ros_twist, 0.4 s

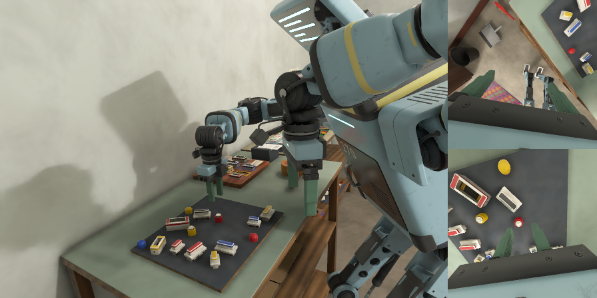R 536 -102 102, -1 0 -100, -57 -82 0, 38. L 345 260 267, 0 0 -100, 0 -100 0, 110. Base. Camera 488 774 539, 1 -95 -30, -100 2 -9

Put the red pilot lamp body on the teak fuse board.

right_twist: {linear: {x: -0.002, y: 0.028, z: -0.082}, angular: {x: 0.00, y: 0.00, z: 0.00}}
right_gripper: {position: 0.038}
left_twist: {linear: {x: 0.000, y: 0.000, z: 0.000}, angular: {x: 0.00, y: 0.00, z: 0.00}}
left_gripper: {position: 0.110}
cmd_vel: {linear: {x: 0.000, y: 0.000}, angular: {z: 0.000}}
